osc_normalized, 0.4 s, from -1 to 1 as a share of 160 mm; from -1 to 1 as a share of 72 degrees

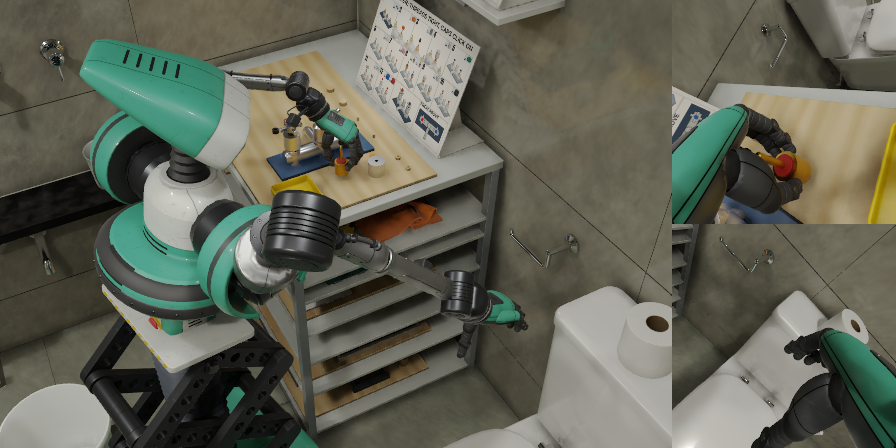R 362 -468 933, 0 0 -100, 100 0 0, 96, tips 15 -12 123, 21 106 124, 4 106 125, -13 107 122, -28 104 102. L 534 151 888, 0 0 -100, -58 81 0, 25, tips 14 -24 124, 24 -64 126, 6 -64 125, -10 -43 56, -22 -41 51. Base. Camera -407 -1041 2045, 45 59 -67, 77 -63 -4

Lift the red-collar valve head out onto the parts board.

[0.000, 0.000, 0.000, 0.000, 0.000, 0.000, -1.00, 0.000, 0.000, 0.000, 0.000, 0.000, 0.000, 0.000, 0.000, 0.000, 0.000, 0.000, 0.000, 0.000, 0.000, 0.000, -0.004, -0.002, -0.052, 0.000, 0.000, 0.000, 0.79, -0.003, 0.061, 0.013, 0.008, -0.031, 0.008, 0.003, -0.028, 0.009, 0.000, 0.000, 0.000, 0.000, 0.000, 0.000, 0.000, 0.000, 0.000]
